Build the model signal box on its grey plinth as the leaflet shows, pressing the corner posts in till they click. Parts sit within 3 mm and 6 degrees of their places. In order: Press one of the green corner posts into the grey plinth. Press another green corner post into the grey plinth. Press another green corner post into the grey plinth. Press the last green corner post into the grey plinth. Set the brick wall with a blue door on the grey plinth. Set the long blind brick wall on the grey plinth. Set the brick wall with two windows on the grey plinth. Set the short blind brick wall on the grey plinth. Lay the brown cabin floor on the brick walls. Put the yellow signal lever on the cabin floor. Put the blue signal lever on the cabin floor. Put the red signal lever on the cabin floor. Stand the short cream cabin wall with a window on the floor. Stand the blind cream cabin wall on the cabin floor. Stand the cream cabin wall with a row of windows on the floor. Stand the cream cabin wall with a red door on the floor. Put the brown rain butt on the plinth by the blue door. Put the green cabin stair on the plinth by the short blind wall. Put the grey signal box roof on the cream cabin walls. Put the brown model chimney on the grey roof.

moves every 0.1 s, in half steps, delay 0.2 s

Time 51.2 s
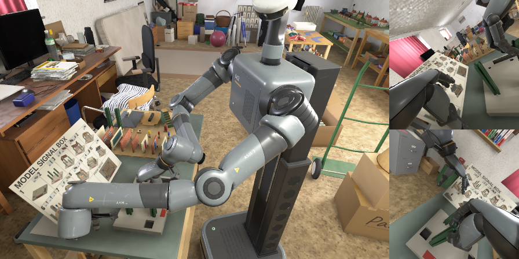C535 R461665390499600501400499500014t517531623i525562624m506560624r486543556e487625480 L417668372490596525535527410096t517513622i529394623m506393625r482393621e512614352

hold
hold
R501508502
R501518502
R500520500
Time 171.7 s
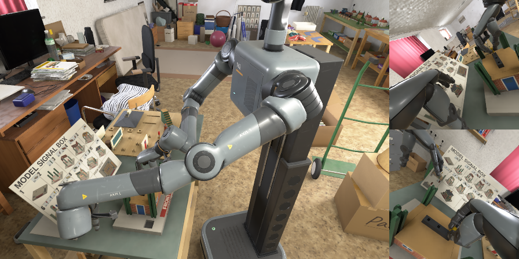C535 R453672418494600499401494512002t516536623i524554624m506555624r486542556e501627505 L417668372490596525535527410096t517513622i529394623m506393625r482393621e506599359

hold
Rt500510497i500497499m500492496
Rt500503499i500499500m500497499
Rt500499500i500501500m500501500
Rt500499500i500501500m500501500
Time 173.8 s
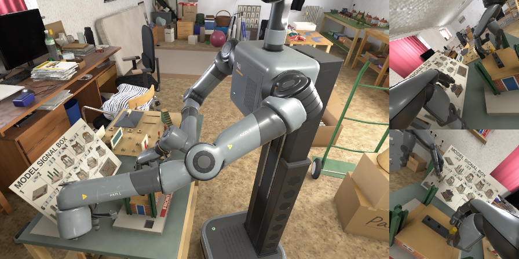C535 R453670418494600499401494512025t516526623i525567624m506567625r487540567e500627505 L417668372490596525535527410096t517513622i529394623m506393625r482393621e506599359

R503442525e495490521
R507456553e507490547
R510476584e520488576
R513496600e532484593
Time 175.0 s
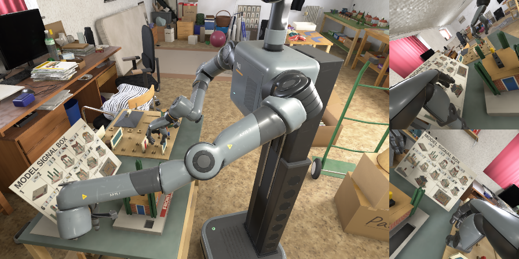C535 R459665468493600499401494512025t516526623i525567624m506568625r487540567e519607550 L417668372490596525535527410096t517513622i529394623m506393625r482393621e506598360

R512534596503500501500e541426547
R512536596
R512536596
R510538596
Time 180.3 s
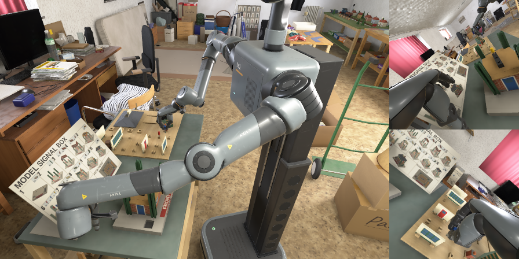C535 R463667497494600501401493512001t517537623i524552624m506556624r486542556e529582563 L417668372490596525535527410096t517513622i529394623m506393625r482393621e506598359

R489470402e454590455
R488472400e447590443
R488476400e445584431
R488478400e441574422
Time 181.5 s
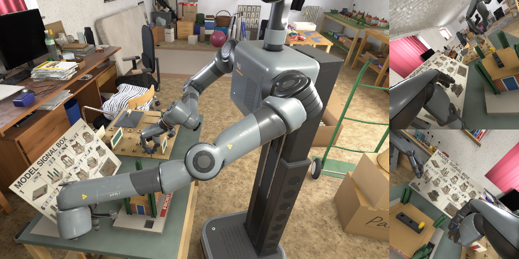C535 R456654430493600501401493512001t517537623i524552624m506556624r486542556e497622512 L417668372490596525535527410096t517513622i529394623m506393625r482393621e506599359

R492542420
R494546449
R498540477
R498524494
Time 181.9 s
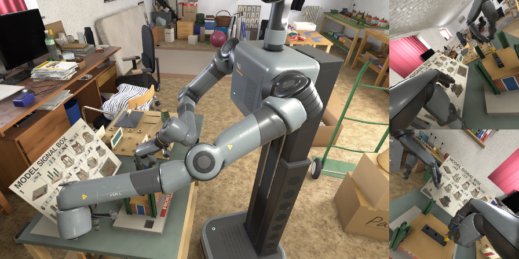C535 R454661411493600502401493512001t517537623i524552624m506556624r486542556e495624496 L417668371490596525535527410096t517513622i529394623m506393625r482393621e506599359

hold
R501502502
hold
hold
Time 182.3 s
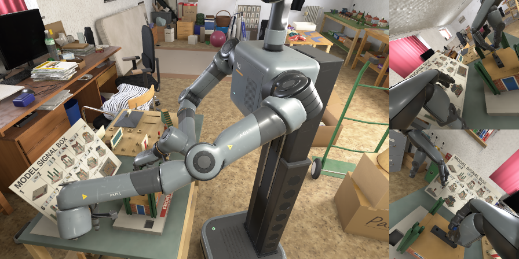C535 R453665409493600501401493512001t517537623i524552624m506556624r486542556e496625495 L417668372490596525535527410096t517513622i529394623m506393625r482393621e506599359

R499502503
R497504503
R497504503502500499500
R497504503
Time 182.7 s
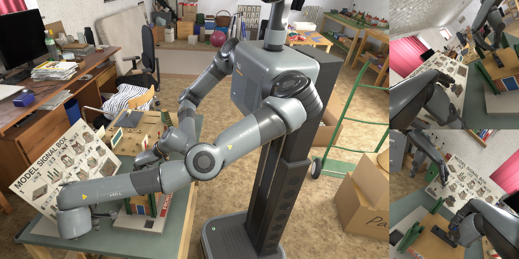C535 R453666409493600501401493512001t517537623i524552624m506556624r486542556e496625495 L417668372490596525535527410096t517513622i529394623m506393625r482393621e506599359

R497506503
R499508503
R500508500
R500510500
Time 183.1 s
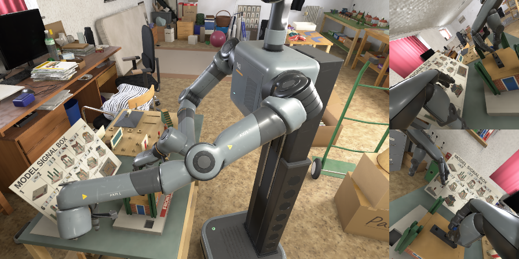C535 R452667410493600502401493512001t517537623i524552624m506556624r486542556e496625496 L417668372490596525535527410096t517513622i529394623m506393625r482393621e506599359

Rt500513495i500496498m500489494
hold
hold
hold
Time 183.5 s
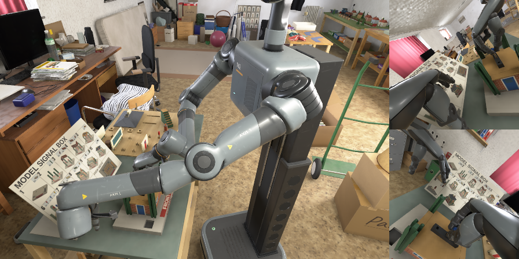C535 R452669410493600502401493512001t517536623i524552624m506556624r486542556e496625496 L417668372490596525535527410096t517513622i529394623m506393625r482393621e506599359

R500502500
R500506500
hold
hold
hold
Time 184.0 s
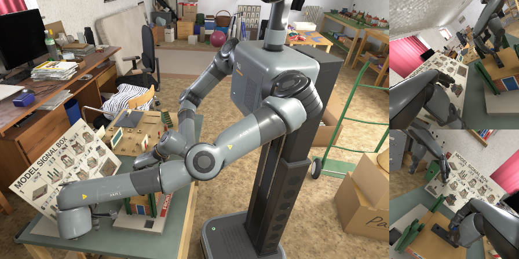C535 R452669410493600502401493512001t517536623i524552624m506556624r486542556e496625496 L417668372490596525535527410096t517513622i529394623m506393625r482393621e506599359

R501508502
R501518502
R500514500
hold
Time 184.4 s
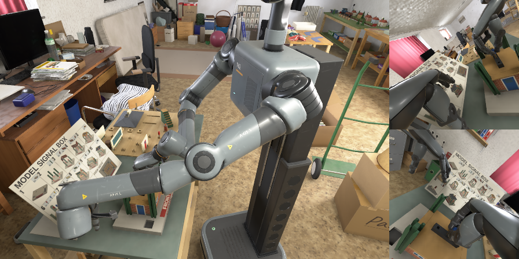C535 R452671410493600502401493512001t517536623i524552624m506556624r486542556e497626496 L417668372490596525535527410096t517513622i529394623m506393625r482393621e506599359

hold
Rt500510497i500498499m500492496
Rt500503499i500499500m500497499
Rt500499500i500501500m500501500
Rt500499500i500501500m500501500
Rt500498500i500502500m500502500
Rt500498500i500503500m500502500
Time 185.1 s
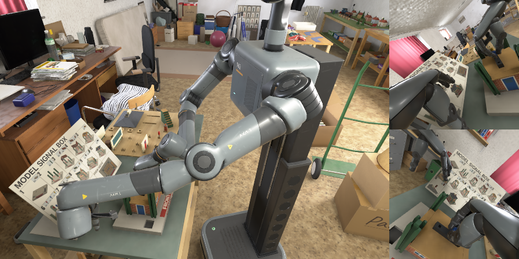C535 R452672410493600502401493512004t517535623i524553624m506557624r486542556e497626496 L417668372490596525535527410096t517513622i529394623m506393625r482393621e506599359

Rt500494500i501508500m500506500r500499502
Rt500493500i501511500m500508500r500499505
Rt500495500i501509501m500506500r500499505
Rt500498500r500499506
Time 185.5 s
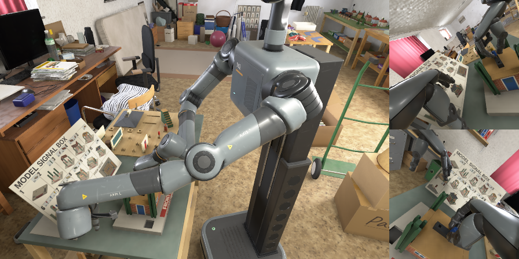C535 R452672410493600502401493512016t517529623i525561624m506563624r487541559e497626496 L417668372490596525535527410096t517513622i529394623m506393625r482393621e506599359

Rr500499505
Rr500499504
hold
Rr500500501
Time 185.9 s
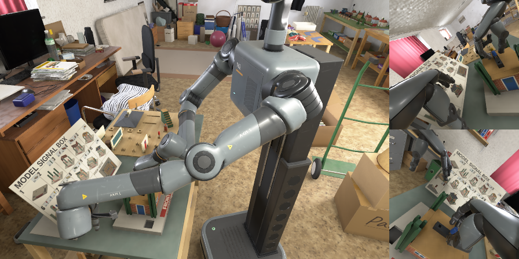C535 R452672410493600502401493512022t516527623i525566625m506566624r487540565e497626496 L417668372490596525535527410096t517513622i529394623m506393625r482393621e506599359

hold
R500496500t500499500i500502500m500502500
R500472500e490492502
R501448502m500501500e484488504
R502438516e488488515
R501442536501500497500
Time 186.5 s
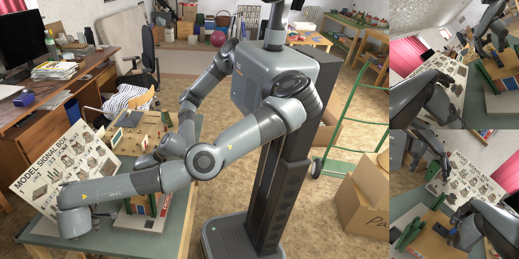C535 R452668410493600501401493512025t516526623i525567625m506568624r487540566e495624496 L417668372490596525535527410096t517513622i529394623m506393625r482393621e507599359

R499458566
R499478594500500500500
R500496609e524486604
R499506611e531478606
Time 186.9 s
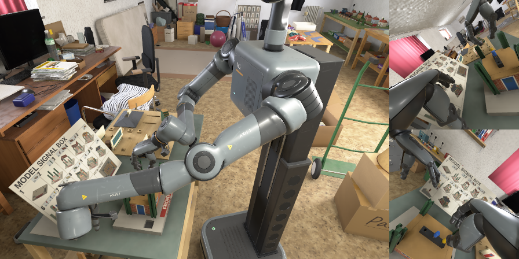C535 R452657421494600502401494512025t516526623i525568625m506568624r487540566e496623509 L417668371490596525535527410096t517513622i529394623m506393625r482393621e506598359

R498514610e540474602
R499518607e545468598
R499522607e550460595
R499526607e552452589
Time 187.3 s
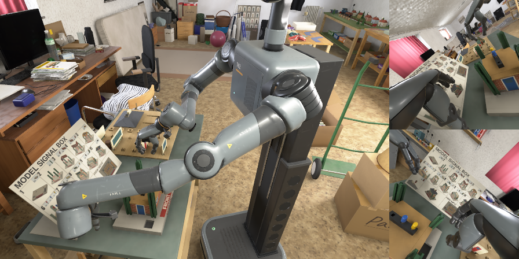C535 R452659445494600501401493512025t516526623i525568625m506568624r487540566e505617532 L417668372490596525535527410096t517513622i529394623m506393625r482393621e506598360

R500528609e552444583
R499528607e551436575
R498530605e550432565
R500532604e545430554
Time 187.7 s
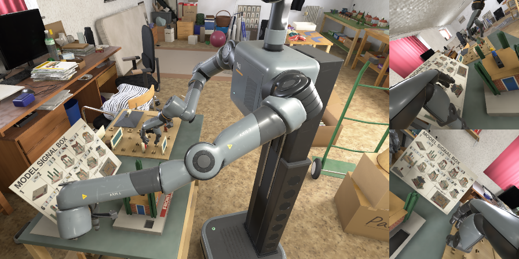C535 R452664469494600501401494512025t516526623i525568625m506568624r487540566e516604550 L417668372490596525535527410096t517513622i529394623m506393625r482393621e506599359

R500536604e543430546
R498536605e536436534
R498538605e531442525
R500540603499500503500e526452518
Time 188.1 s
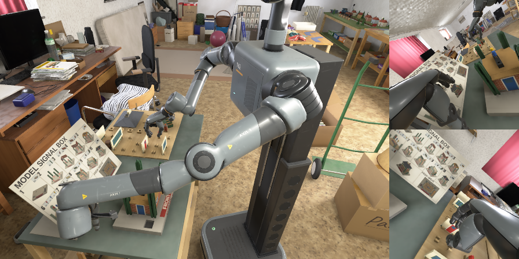C535 R452672492494600501401494512025t516526623i525568625m506568624r487540566e525589560 L417668372490596525535527410096t517513622i529394623m506393625r482393621e506598359

R501544600
R501546594
R499540573
R501532549
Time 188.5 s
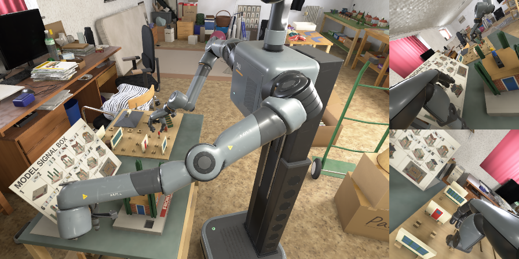C535 R451681514493600501401493511025t516526623i525568625m506568624r487540566e531582563 L417668372490596525535527410096t517513622i529394623m506393625r482393621e507599359

R500520523
R500506506
hold
hold
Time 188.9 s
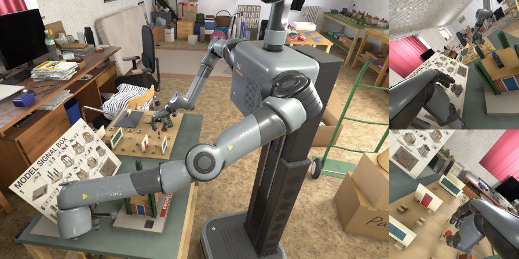C535 R451687524493600501401493512025t516526623i525568625m506568624r487540566e533583564 L417668372490596525535527410096t517513622i529394623m506393625r482393621e507599359

hold
hold
R497514499499502498500
R497528499
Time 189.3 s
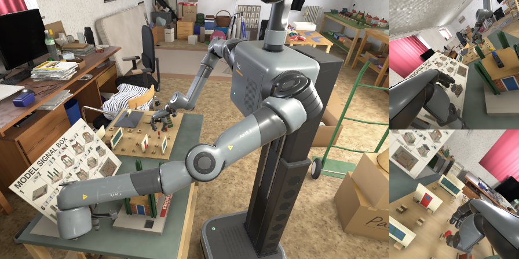C535 R451687524493600501401493512025t516526623i525568625m506568624r487540566e533583564 L417668372490596525535527410096t517513622i529394623m506393625r482393621e507599359

R498530501
R500526500
R500514500
R500504500
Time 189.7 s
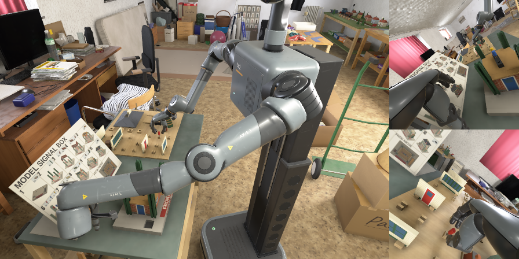C535 R451693523494600501401494513025t516526623i525568625m506568624r487540566e533589562 L417668372490596525535527410096t517513622i529394623m506393625r482393621e507599359

hold
Rt500502500i500497500m500498500
Rt500504500i500495500m500495500
Ri500495500
Rt500503500i499495500m500495500
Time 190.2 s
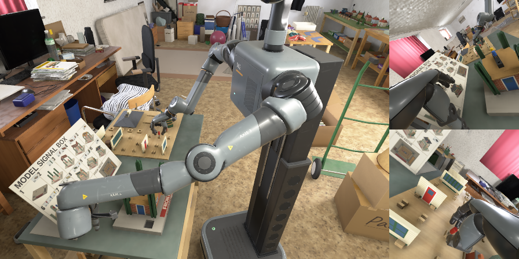C535 R451693523494600501401494512021t516528623i525565625m506565624r487540566e533590562 L417668372490596525535527410096t517513622i529394623m506393625r482393621e507599359

Rt500503501i499495500m500495500
Ri499494500m500495500
Rt500504500i499494500m500495500
Rt500506500i499494500m500495500
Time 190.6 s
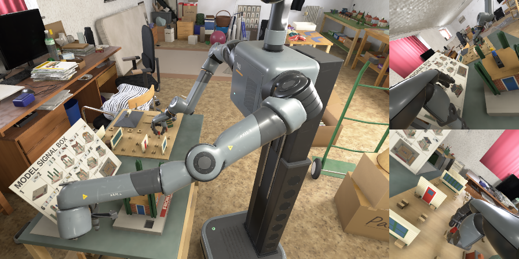C535 R451693523494600501401494512011t516532624i525559625m506559625r487540566e533590562 L417668372490596525535527410096t517513622i529394623m506393625r482393621e507599359

Rt500506500i499495500m500495500
Rt501503499i500498499m500499499
Rt501509497i500496498m500496498r500500498
Rt502515494i499493496m500494496r500500497
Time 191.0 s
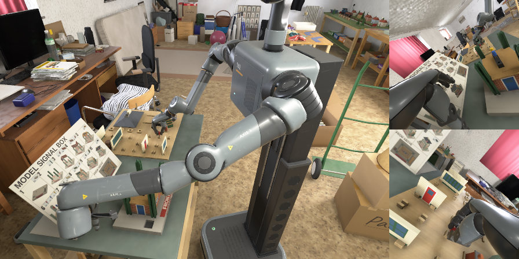C535 R451693523494600501401494512004t516534624i524554625m506556625r487540566e533590562 L417668372490596525535527410096t517513622i529394623m506393625r482393621e507599359

Rt502515494m500493496r500500497
Rt501515495i499492497m500491496r500500497
Rr500500497
Rr500500497
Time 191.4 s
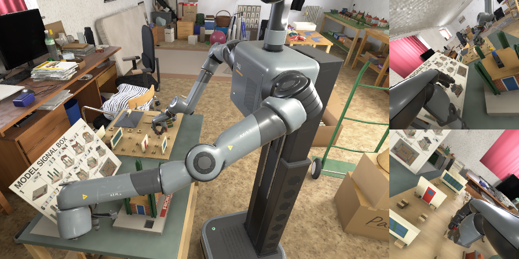C535 R451694524494600501401494512002t517537623i524553624m506556624r487540563e533590562 L417668372490596525535527410096t517513622i529394623m506393625r482393621e507599359

Rr500500497
R502496499
R502474499t502515495r500501498
R500448496e489444510
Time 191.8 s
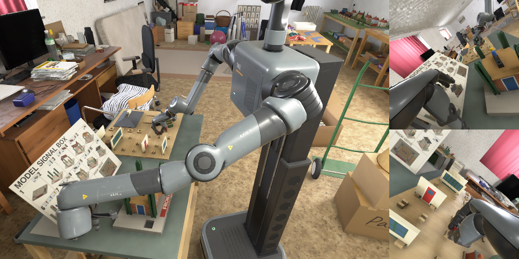C535 R451693523494600501401494512001t516536623i524553624m506556625r487540559e533590562 L417668372490596525535527410096t517513622i529394623m506393625r482393621e507599359

R500430477
R499424456r500501499
R500430432
R502440414
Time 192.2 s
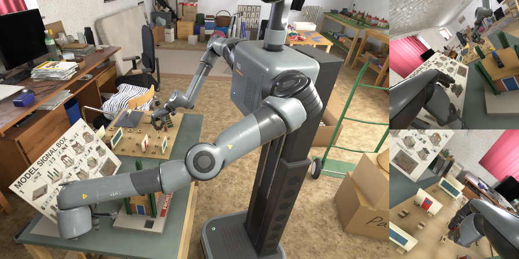C535 R451679518494600500401494513001t517536623i524553624m506556625r487541558e530578564 L417668372490596525535527410096t517513622i529394623m506393625r482393621e506599359

R501448404
R499456400
R500460397e469560480
R502464397e462566472
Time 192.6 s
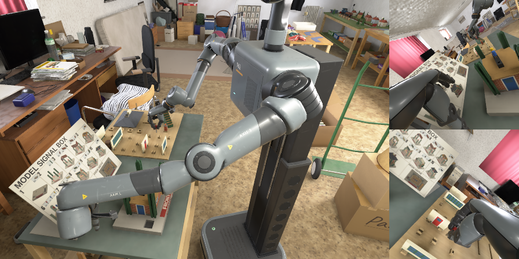C535 R451668498494600501401494513001t517536623i524553624m506556625r487542557e526583562 L417668372490596525535527410096t517513622i529394623m506393625r482393621e506599359

R502468395
R501470393
R501474393500498500500
R501476393e443568427
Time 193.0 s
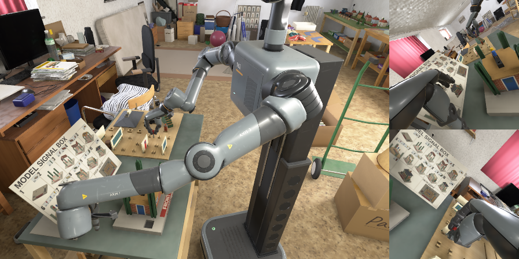C535 R452660475494600501401494513001t517536623i524553624m506556625r487542557e517599553 L417668372490596525535527410096t517513622i529394623m506393625r482393621e506598360

R501478393e440560418
R501482393e443554410
R500486391e447546404
R502488390e452536398
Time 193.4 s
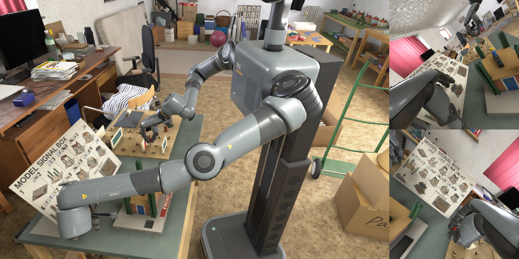C535 R452656452494600501401493512001t517536623i524553624m506556625r487542557e504613536 L417668372490596525535527410096t517513622i529394623m506393625r482393621e507599359

R502492390e457528396
R502496390e463520394
R502502390e472514395
R501510393e479508397
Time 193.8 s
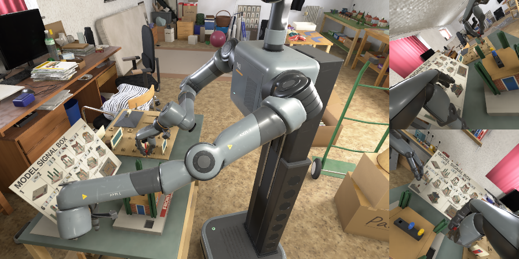C535 R452654427493600501401493512001t517536623i524553624m506556625r487542557e495620513 L417668372490596525535527410096t517513622i529394623m506393625r482393621e506599359

R501526399e489506406
R501540412e499504417
R502546442e505504445
R500544472
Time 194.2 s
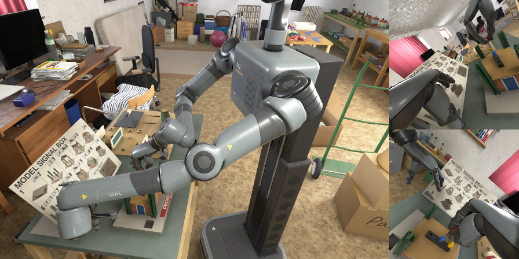C535 R452659405493600502401493512001t517536623i524553624m506556625r487542557e492621491 L417668371490596525535527410096t517513622i529394623m506393625r482393621e506598360

R500528494
hold
R501502502
hold
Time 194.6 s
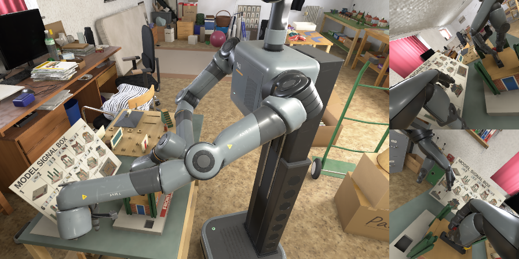C535 R452665401493600501401493512001t517536623i524553624m506556625r487542557e493622488 L417668372490596525535527410096t517513622i529394623m506393625r482393621e506598360

hold
R498502501t501515495i500494498m500491495r500501499
R497504503
R495504504
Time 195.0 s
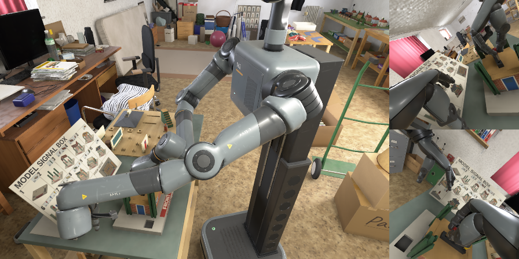C535 R452666401493600501401493512001t517536623i524553624m506556625r487542557e493622488 L417668371490596525535527410096t517513622i529394623m506393625r482393621e506598360

R497504503
R499504503502500499500
R498506501
R500508500
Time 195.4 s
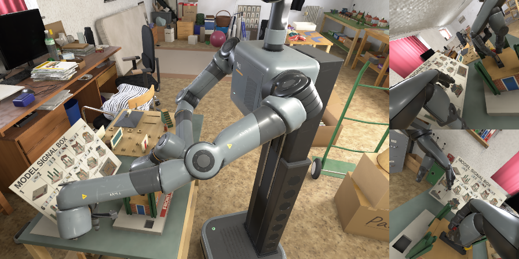C535 R451667402493600501401493512001t517536623i524553625m506555624r486543556e493622488 L417668372490596525535527410096t517513622i529394623m506393625r482393621e506598360

R500510500
hold
hold
hold
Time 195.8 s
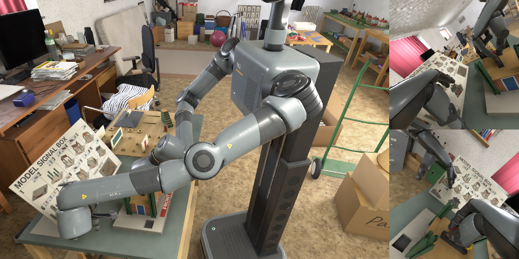C535 R451669402493600502401493512001t517536623i524553625m506555624r486543556e493622488 L417668372490596525535527410096t517513622i529394623m506393625r482393621e506598360

R500502500
R501506502
hold
hold
hold
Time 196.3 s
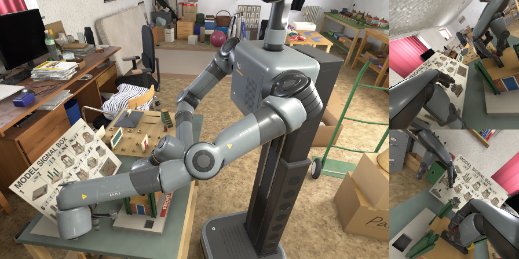C535 R451669402493600502401493512001t517536623i524553625m506555624r486543556e494622488 L417668372490596525535527410096t517513622i529394623m506393625r482393621e506598360

R500508500
R500518500
hold
R500504500
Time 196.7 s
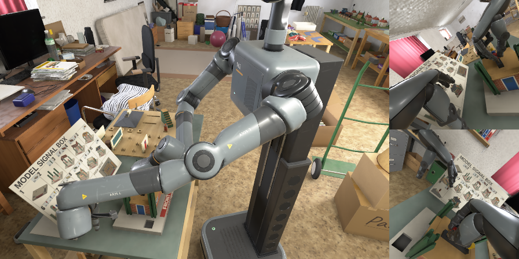C535 R451671402493600502401493512001t517536623i524553625m506555624r486543556e494623488 L417668372490596525535527410096t517513622i529394623m506393625r482393621e506598360

hold
hold
Rt501511496i500495498m500493496
Rt500504499i500498500m500498499
Rt500499500i500501500m500501500
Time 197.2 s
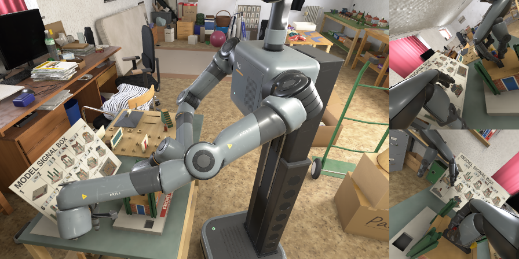C535 R451672402493600502401493512001t517536623i524553625m506555624r486543556e494623488 L417668372490596525535527410096t517513622i529394623m506393625r482393621e506598360

Rt500499500i500501500m500501500
Rt500498500i500502500m500502500
Rt500498500i500503500m500502500
Rt500495500i501510501m500505500r500499502
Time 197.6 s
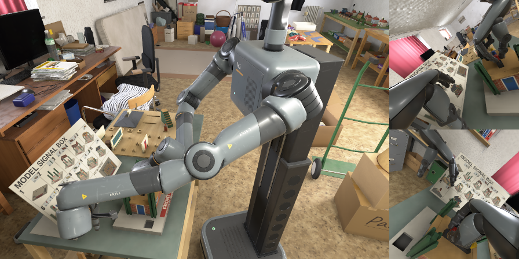C535 R451672402493600502401493512006t516534624i524554625m506558625r486543556e494623488 L417668372490596525535527410096t517513622i529394623m506393625r482393621e506598360

Rt500492500i501512500m500508500r500499505
Rt500495500i501508500r500499505
Rr500499505
Rm500501500r500499505
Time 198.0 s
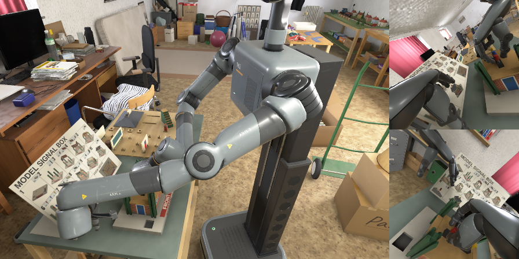C535 R451672402493600502401493512022t516527624i525565625m506565624r487542561e494623488 L417668372490596525535527410096t517513622i529394623m506393625r482393621e506598360

Rr500499504
Rr500499503
hold
hold
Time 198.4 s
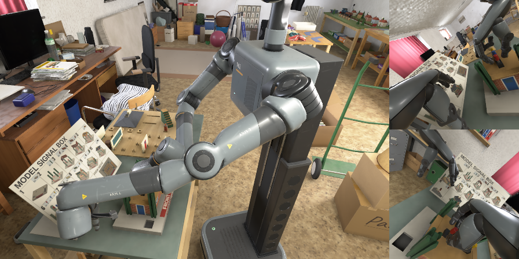C535 R451672402493600502401493512023t516527624i525566625m506566625r487540566e494623488 L417668372490596525535527410096t517513622i529394623m506393625r482393621e506598360

R500476500t501502500i500499500m500499500
R501450502
R502438510e485488512
R503438525e485488523
R506454555e495494551
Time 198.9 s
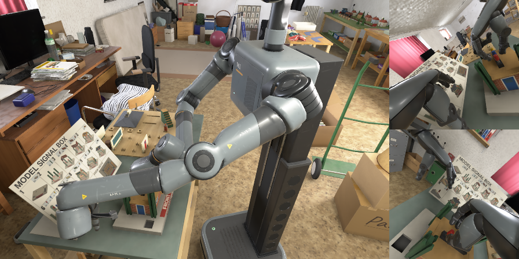C535 R451665403493600501401493512020t517529624i525565625m506565625r487540566e493622489 L417668372490596525535527410096t517513622i529394623m506393625r482393621e506598360

R510474584499500498500e508500578
R511492598e518502594
R512506602501500497500e525500597
R512514602e532494597
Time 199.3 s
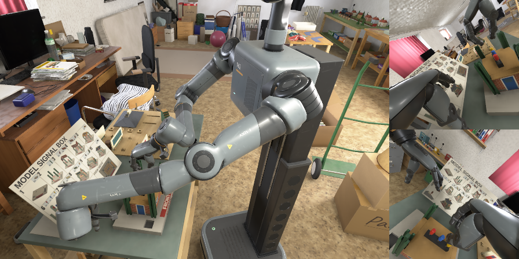C535 R453656416494600501401494512020t517529624i525565625m506565625r487540566e494621505 L417668371490596525535527410096t517513622i529394623m506393625r482393621e506598360

R512520600501500497500e536486598
R511524598e541478598
R511524598499502498500e546472594
R512528600499502496500e550464588
